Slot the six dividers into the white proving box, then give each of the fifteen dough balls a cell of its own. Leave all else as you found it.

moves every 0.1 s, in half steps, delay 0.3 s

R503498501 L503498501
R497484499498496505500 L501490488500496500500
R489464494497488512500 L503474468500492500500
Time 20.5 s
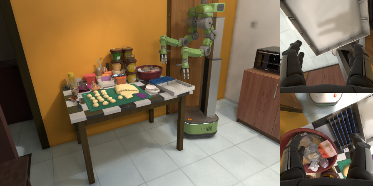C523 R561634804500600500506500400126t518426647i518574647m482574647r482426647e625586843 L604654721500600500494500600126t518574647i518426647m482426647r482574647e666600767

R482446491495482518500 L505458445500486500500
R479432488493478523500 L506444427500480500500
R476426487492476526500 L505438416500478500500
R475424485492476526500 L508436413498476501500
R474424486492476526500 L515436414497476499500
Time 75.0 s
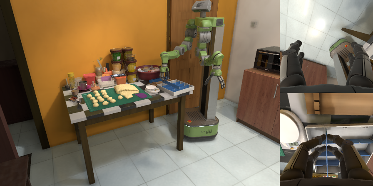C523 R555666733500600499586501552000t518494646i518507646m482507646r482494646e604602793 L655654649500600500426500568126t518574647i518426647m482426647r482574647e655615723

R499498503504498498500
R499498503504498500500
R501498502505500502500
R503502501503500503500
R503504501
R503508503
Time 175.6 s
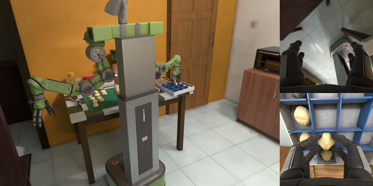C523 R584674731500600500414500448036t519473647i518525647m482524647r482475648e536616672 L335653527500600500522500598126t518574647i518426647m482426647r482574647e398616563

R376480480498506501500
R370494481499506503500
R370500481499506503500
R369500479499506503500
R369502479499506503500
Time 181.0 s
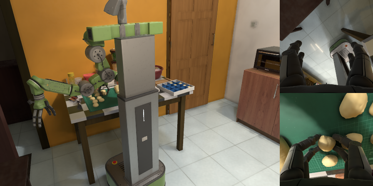C523 R400684700500600500402500478031t519476646i518523646m482524647r482476647e464629656 L335654527500600500522500598126t518574647i518426647m482426647r482574647e398616563

R502496499m500496499r500504499
R502480499i500497499
R504460500t500503499m500496499r500504499
R514446502t500502500
R529440504t500501500i500498500m500498500r500502500
R560440510500498500500i500499500
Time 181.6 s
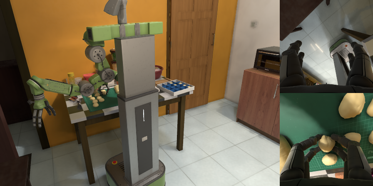C523 R400681700500600500402500478024t519480646i518520646m482520646r482479646e464629657 L335654527500600500522500598126t518574647i518426647m482426647r482574647e398616563

R591446515499494498500
R613460520499494498500i500499500
R623476522499494498500m500498500
R627490523499494498500
R630498524499494498500
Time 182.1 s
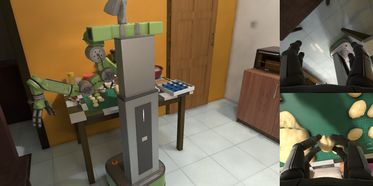C523 R415666703499600500403499476024t519480647i518520646m482520646r482479647e470629656 L335654527500600500522500598126t518574647i518426647m482426647r482574647e398616563

R632500523499494498500
R630500524501494497500
R630502524501494497500
R632502523499492498500
R631500521499492498500r500501500
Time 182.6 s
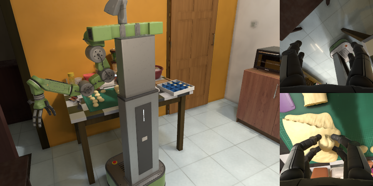C523 R448664709499600500404499471024t519480646i518520646m482520647r482479647e488630650 L335654527500600500522500598126t518574647i518426647m482426647r482574647e398616563

R631500521501494497500
R631502521501494497500
R631502516501494497500
R632502509498494496500
R632500505498494496500
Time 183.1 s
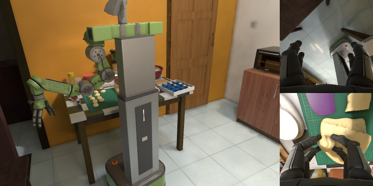C523 R482664715499600500406499465024t519480646i518520646m482520647r482479647e498628645 L335654527500600500522500598126t518574647i518426647m482426647r482574647e398616563

R632500500501494497500
R633500498501494497500
R633502498501494497500
R633502498499494498500
R632500499499494498500
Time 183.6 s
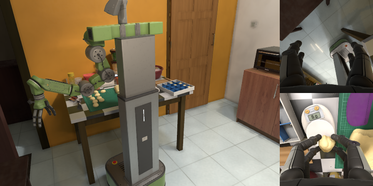C523 R517664717499600500408499460024t519480646i518520646m482520647r482479647e504626645 L335654527500600500522500598126t518574647i518426647m482426647r482574647e398616563

R633500498501494497500
R633500498501492497500
R632500499501492497500
R632504499499494498500
R629508498499494498500
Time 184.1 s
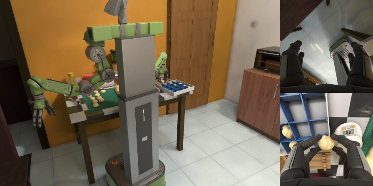C523 R552664717499600500411499455024t519480646i518520646m482520647r482479647e514623652 L335654527500600500522500598126t518574647i518426647m482426647r482574647e398616563

R616516497501494497500
R598520497
R574520499501496497500
R552514498
R528506498
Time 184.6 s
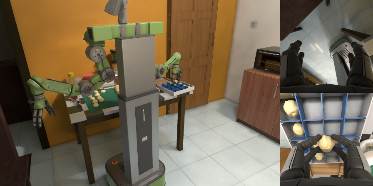C523 R584667717499600499414499449023t519480646i518520646m482520647r482479647e531618662 L335653527500600500522500598126t518574647i518426647m482426647r482574647e398616563

hold
R502500499
hold
R499500498
R499510498
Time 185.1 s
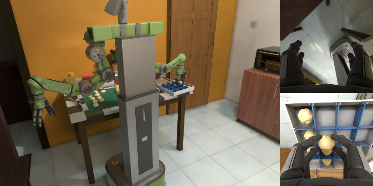C523 R593669717500600500414499448023t519480646i518520646m482520647r482479647e538616665 L335653527500600500522500598126t518574647i518426647m482426647r482574647e398616563

R501522497
R501526497
R499524498
R499520498
R499516498
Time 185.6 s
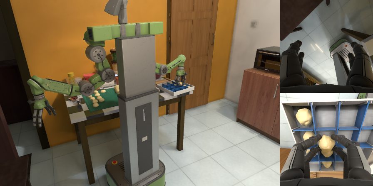C523 R594673717500600500414500448023t519480646i518520646m482520647r482479647e538617665 L335653527500600500522500598126t518574647i518426647m482426647r482574647e398616563

hold
hold
R499500498
hold
hold
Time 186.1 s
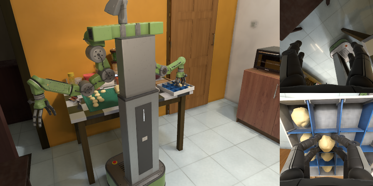C523 R594677717500600500414500448023t519480646i518520646m482520647r482479647e538619664 L335653527500600500522500598126t518574647i518426647m482426647r482574647e398616563

hold
R499500498
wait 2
R499490498m500500499
R497478499t500493501i500507501m500507501r500494501
R488460499t500480501i500521502m500521501r500480501
R471448500t500471500i500529500m500529500r500472500
R432452501500498500500t500476499i500525499m500525499r500476499
R394464500500496500500
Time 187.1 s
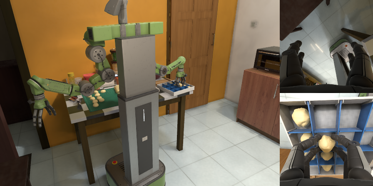C523 R593675716500600500414500448025t519479647i518520646m482521647r482479647e537619664 L335653527500600500522500598126t518574647i518426647m482426647r482574647e398616563

R372480500498494501500
R366494500499494503500
R365500503499494503500i500501500
R365502503r500499500
R367502502499496503500
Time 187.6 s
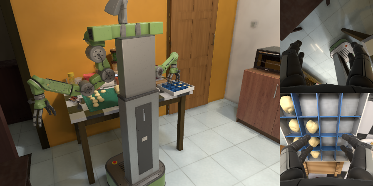C523 R573664717501600500416501446084t519450646i518550646m482550647r482451647e525620659 L335653527500600500522500598126t518574647i518426647m482426647r482574647e398616563

R366502500499494503500
R366502500499494503500
R364502501499494503500
R366502500
R366502500499496503500
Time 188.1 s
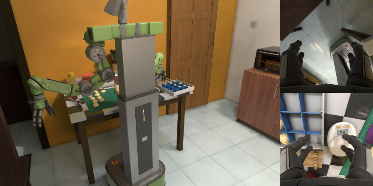C523 R537664717501600500418501442085t519450646i518551646m482550646r482450647e509625649 L335653527500600500522500598126t518574647i518426647m482426647r482574647e398616563

R367502498501494502500
R367500493501494502500
R367500484499494503500
R367500475
R370500463499496503500
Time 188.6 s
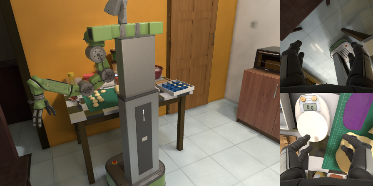C523 R501665717501600500421501439085t519450646i518551646m482550646r482450647e501627644 L335654527500600500522500598126t518574647i518426647m482426647r482574647e398616563

R374500452499494503500
R381500443500494504500
R385502432500494504500
R392500420499494503500
R399500410
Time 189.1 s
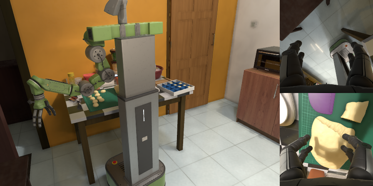C523 R466664709501600500424501435085t519450646i518551646m482550646r482450647e496628644 L335654527500600500522500598126t518574647i518426647m482426647r482574647e398616563

R405500405499496503500
R408500401499494503500
R410500401498494501500
R410500401498494501500
R410500401
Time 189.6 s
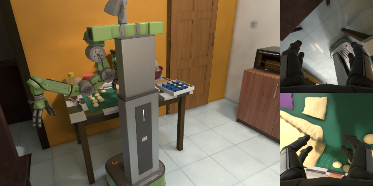C523 R438665688501600501427501432085t519449646i518551646m482550646r482450647e491630640 L335654527500600500522500598126t518574647i518426647m482426647r482574647e398616563

R409502399499496503500
R410512401497494503500
R413522403497494503500
R419528410498496501500
R430528420498496501500
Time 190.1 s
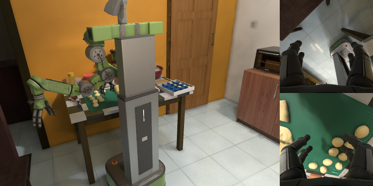C523 R413665661501600501430501429085t519449646i518551646m482550646r482450647e481630637 L335654527500600500522500598126t518574647i518426647m482426647r482574647e398616563

R447522438499496503500
R465514457
R482506475
R494502492
hold
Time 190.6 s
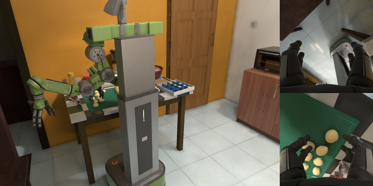C523 R393672639501600500433501426085t519449646i518551646m482550646r482450647e466632633 L334654527500600500522500598126t518574647i518426647m482426647r482574647e398616564

R503498501
R503500501t500503500i500497500m500497500r500502500
R503514503500502500500t500509500i500491500m500491500r500508500
R503530503500506500500t500512500i500487500m500488500r500512500
R503538503500508500500i500487500m500488500r500512500
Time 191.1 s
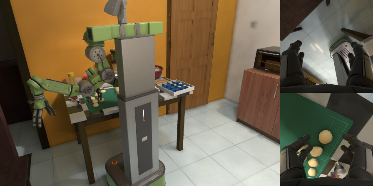C523 R391673636500600500433500425085t519449646i518551646m482550646r482450647e464632632 L335654527500600500522500598126t518574647i518426647m482426647r482574647e398616563

R503538503500506500500t500506500i500488500m500488500r500512500
R503530503t500507500i500488500m500488500r500512500
R503520501t500511500i500488500m500488500r500512500
R502510499499500503500t500512500i500488500m500488500r500512500
Rt500512500i500495500m500495500r500506500
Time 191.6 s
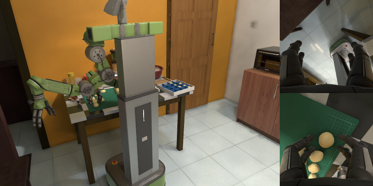C523 R391680637501600500430501429059t519462646i518536646m482537646r482463647e466634633 L335654527500600500522500598126t518574647i518426647m482426647r482574647e398616563

R503500501t500505500i500495500m500495500r500506500
Ri500499500m500499500r500502499
Rt500503499i500493499m500493499r500508498
hold
hold
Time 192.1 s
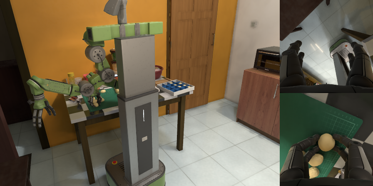C523 R391683637500600500430500429032t519476647i518524647m482524647r482475647e467635633 L335654527500600500522500598126t518574647i518426647m482426647r482574647e398616563

Ri500495499m500495499r500505499
Rt500503500i500495499r500505499
R502496499
R502480499m500496499
R503460501t500503499i500496499
R510446508t500502499i500497499
R523438522500502500500m500498500r500503500
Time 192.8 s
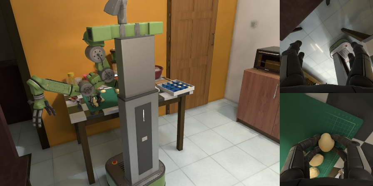C523 R391683637500600500430500429025t519478646i518520646m482520646r482480646e467635633 L335654527500600500522500598126t518574647i518426647m482426647r482574647e398616563

R545438545t500501500i500498500r500502500
R565446569502502499500
R582462586501504497500i500499500
R589478593499504498500t500501500
R593490596499504498500
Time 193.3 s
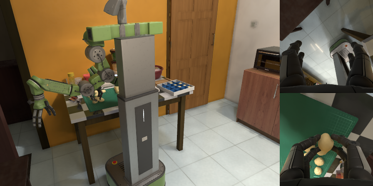C523 R396670642499600500429499429024t519479646i518519646m482520647r482480646e468633634 L334654527500600500522500598126t518574647i518426647m482426647r482574647e398616563

R591498597502504499500
R591502597502504499500r500502500
R593500600501504497500m500499500
R594500598501504497500
R594502598501504497500
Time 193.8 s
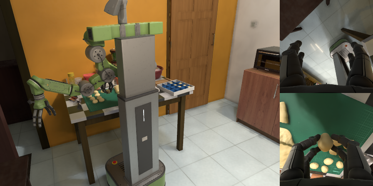C523 R418664667499600499427499432025t519479647i518520647m482520647r482480647e484630638 L335654527500600500522500598126t518574647i518426647m482426647r482574647e398616563

R596502594504504498500
R601500590504504498500
R608500582501504497500m500498499
R613500573501504497500
R620500564502504499500
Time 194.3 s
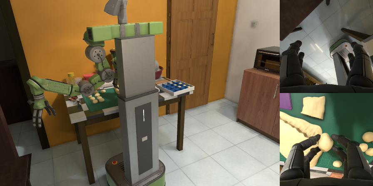C523 R442664693499600499424499435025t519479647i518520647m482520647r482480647e492628641 L335654527500600500522500598126t518574647i518426647m482426647r482574647e398616563

R625500555502504499500
R628502542501504497500
R631500532501504497500
R635500519
R635500510501504497500
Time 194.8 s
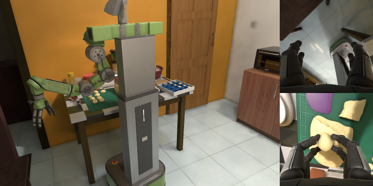C523 R472664712499600499422499438025t519479647i518520647m482520646r482480647e497626644 L335654527500600500522500598126t518574647i518426647m482426647r482574647e398616563

R634500500501504497500
R635502491501504497500
R636502485501504497500
R634500480499504498500
R633500478499504498500
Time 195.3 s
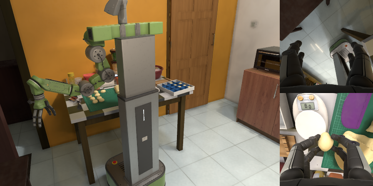C523 R507664717499600500420499440025t519479647i518520647m482520646r482480647e503625644 L335654527500600500522500598126t518574647i518426647m482426647r482574647e398616563

R636500479
R633500478501504497500
R633500478501504497500
R635502477499504498500
R633502478499504498500
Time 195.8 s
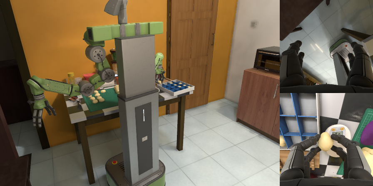C523 R542664712499600500418499443025t519479647i518520647m482520646r482480647e510622646 L335654527500600500522500598126t518574647i518426647m482426647r482574647e398616563

R633504478
R631506479501504497500
R619514480501504497500
R601520484501504497500
R577520486
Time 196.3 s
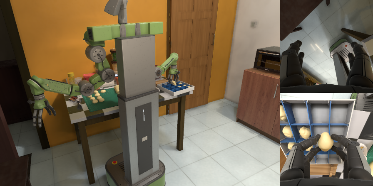C523 R577664707499600500416499446025t519479647i518520647m482519646r482480647e525619654 L335653527500600500522500598126t518574647i518426647m482426647r482574647e398616563

R553514491
R528508494
hold
Re497458499
R498498501
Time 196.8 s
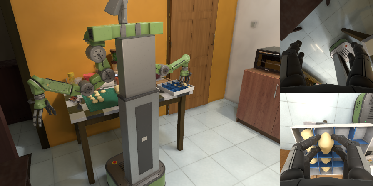C523 R601669703499600500415499448025t519479647i518520647m482519646r482480647e540616658 L335653527500600500522500598126t518574647i518426647m482426647r482574647e398616563

hold
hold
R498512501
R496522502
R496526502
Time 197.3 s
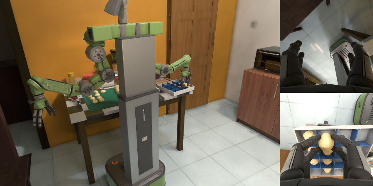C523 R602669703500600500415500448025t519479647i518520647m482519646r482480647e540616658 L335653527500600500522500598126t518574647i518426647m482426647r482574647e398616563

R498524501
R498520501
R498516501
R500508500
hold
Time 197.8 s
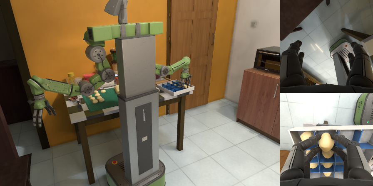C523 R602675703500600500415500448025t519479647i518520647m482519646r482481647e540618658 L335653527500600500522500598126t518574647i518426647m482426647r482574647e398616563

hold
R499490498m500499500
R499478498t500493501i500506501m500507501r500493501
R489460501t500480501i500520501m500521501r500479501
R473448504500496500500t500472500i500529500m500529500r500471500
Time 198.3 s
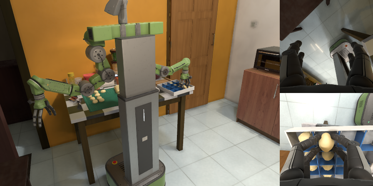C523 R602677703500600500415500448025t519479647i518520647m482519646r482481647e540619658 L335653527500600500522500598126t518574647i518426647m482426647r482574647e398616563

R434452509498490501500t500477499i500525499m500525499r500475499
R395466516498484501500m500515499
R372482519500482500500
R366494520500482500500
R366500520499482503500
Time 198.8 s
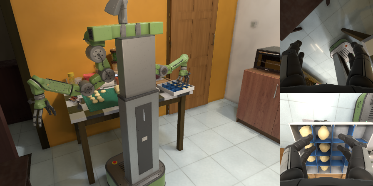C523 R595667704500600500416500445074t519454647i518544648m482544647r482456648e535617657 L335653527500600500522500598126t518574647i518426647m482426647r482574647e398616563

R367502522499480503500i500501500
R367502522499480503500
R366502520499482503500
R366502520499482503500
R366502520499480503500
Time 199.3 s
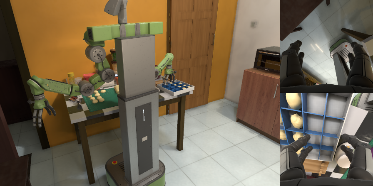C523 R560664710501600500427501432084t519449646i518550647m482550647r482450647e516622650 L335653527500600500522500598126t518574647i518426647m482426647r482574647e398616563

R366502520499480503500
R365502518499482503500
R365502514499482503500
R367502509502480504500
R366500500502480504500
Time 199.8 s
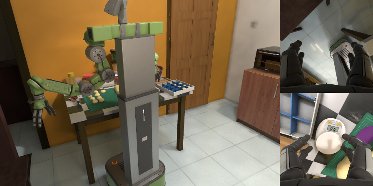C523 R524664715501600500440501420085t519449646i518550647m482550647r482450647e505623644 L335654527500600500522500598126t518574647i518426647m482426647r482574647e398616563

R365500490499482503500
R367502475499482503500
R369502466499482503500
R373500455499480503500
R377500444499480503500
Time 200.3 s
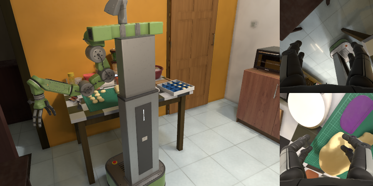C523 R488664716501600500454500411085t519449646i518550647m482550647r482450647e500625644 L335654527500600500522500598126t518574647i518426647m482426647r482574647e398616563

R382500436501482502500
R387500431499482503500
R387500427499480503500
R390502423499480503500
R390500423499482503500
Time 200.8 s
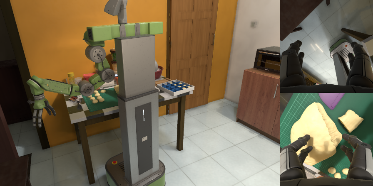C523 R455665703501600500470501405085t519449646i518550647m482550647r482450647e494626642 L335654527500600500522500598126t518574647i518426647m482426647r482574647e398616563

R390500423499482503500
R390500423499482503500
R388502424499480503500
R390512425498480501500
R393522426498482501500
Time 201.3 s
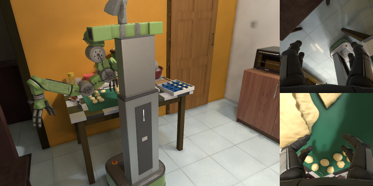C523 R425665683501600501487501401085t519449646i518550647m482550647r482450647e485627642 L335654527500600500522500598126t518574647i518426647m482426647r482574647e398616563

R400528432499482503500
R412528439500484504500
R433522451497488503500
R455516466499492503500
R476508482
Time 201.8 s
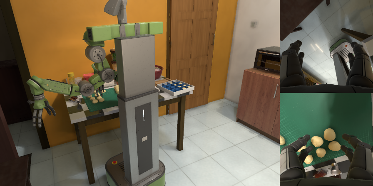C523 R396669664502600501504500400085t519449646i518550647m482550647r482450647e466626641 L334654527500600500522500598126t518574647i518426647m482426647r482574647e398616563

hold
hold
hold
hold
hold
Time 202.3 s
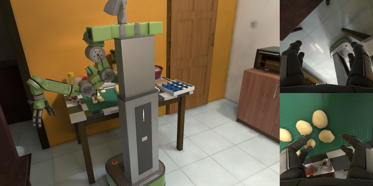C523 R385673656501600500511500401085t519449646i518550647m482550647r482450647e459625640 L335654527500600500522500598126t518574647i518426647m482426647r482574647e398616564

R503498501
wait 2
R504500500
hold
R502502499t500503500i500497500m500497500r500502500
R502514499500496500500t500509500i500492500m500492500r500508500
R502528499500492500500t500512500i500488500m500488500r500512500
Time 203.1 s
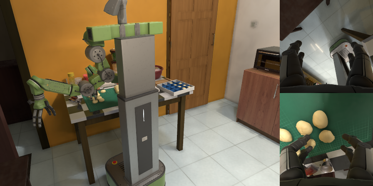C523 R385673656500600500511500401085t519449646i518550647m482550647r482450647e459625640 L335654527500600500522500598126t518574647i518426647m482426647r482574647e398616563

R502538499498492501500t500510500i500488500m500488500r500512500
R502538499498494501500t500506500i500488500m500488500r500512500
R504530500t500507500i500488500m500488500r500512500
R504520500t500511500i500488500m500488500r500512500
R502510499501500502500t500512500i500489500m500489500r500511500
